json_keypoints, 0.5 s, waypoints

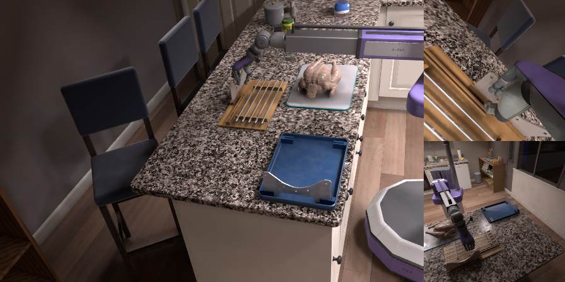R 840 354 119, 2 0 -100, 89 46 2, 17, tips 15 31 122, 21 63 123, 4 64 123, -13 64 119, -28 66 108. Base. Camera -232 1699 1072, 57 -57 -59, -78 -61 -16
{"arm": {"points": [837.8, 353.7, 239.3, 823.3, 345.6, 119.0, 856.3, 362.7, 119.6], "thumb": [15.1, 31.5, 121.9], "index": [20.6, 63.4, 122.9], "middle": [4.0, 64.0, 122.6], "ring": [-12.5, 63.8, 119.4], "little": [-27.6, 66.0, 107.8]}, "base": [0.0, 0.0, 0.000]}

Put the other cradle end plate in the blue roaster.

{"arm": {"points": [907.2, 296.8, 238.6, 889.3, 291.9, 118.6, 925.1, 302.4, 118.7], "thumb": [15.1, 31.8, 122.0], "index": [20.5, 63.6, 122.7], "ring": [-12.5, 63.7, 119.4], "little": [-27.6, 66.4, 107.9]}}
